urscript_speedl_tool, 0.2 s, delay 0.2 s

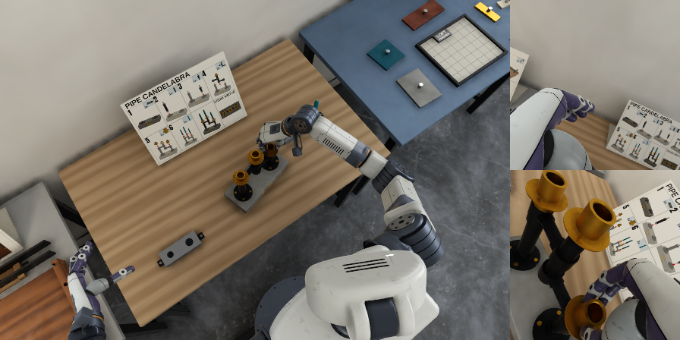R 34 1255 562, 1 100 -1, -100 1 8, 22, tips 12 28 124, 25 65 125, 6 64 124, -10 40 61, -21 39 55. L -356 904 125, 38 52 76, 90 0 -44, 96, tips 15 12 123, 21 -106 124, 4 -106 125, -13 -107 122, -28 -104 102. Base. Camera 1435, -2 93 35, 100 2 0

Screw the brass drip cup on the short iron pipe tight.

speedl(in_tool([-0.003, 0.002, 0.000, 0.02, 0.04, 2.18]), a=5) # right
rq_move(233) # right
set_thumb([-0.001, -0.021, 0.010]) # right
set_index([0.004, 0.012, 0.005]) # right
set_middle([0.000, 0.011, 0.005]) # right
set_ring([0.000, 0.004, -0.009]) # right
set_little([-0.002, 0.005, -0.003]) # right
speedl(in_tool([0.000, 0.000, 0.000, 0.00, 0.00, 0.00]), a=5) # left
rq_move(0) # left
set_thumb([0.000, 0.000, 0.000]) # left
set_index([0.000, 0.000, 0.000]) # left
set_middle([0.000, 0.000, 0.000]) # left
set_ring([0.000, 0.000, 0.000]) # left
set_little([0.000, 0.000, 0.000]) # left
set_base([0.000, 0.000, 0.00])
